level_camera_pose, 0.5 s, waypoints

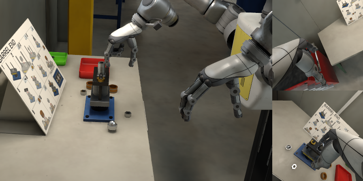R -13 548 1312, 0 100 0, -98 0 -18, 43, tips 12 10 134, 16 92 135, 7 47 80, -11 43 71. L 203 431 796, 0 100 0, 99 0 13, 104, tips 9 10 133, 25 -112 135, 7 -113 135, -11 -113 131. Base. Camera 750, 4 44 90, 100 -8 0
R497637578500600500402500482043t500500500i500500500m500500500r500500500 L551608449500600500599500513104t500500500i500500500m500500500r500500500 B500500500

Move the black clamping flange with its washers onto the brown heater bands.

R481631583500600500400500494043
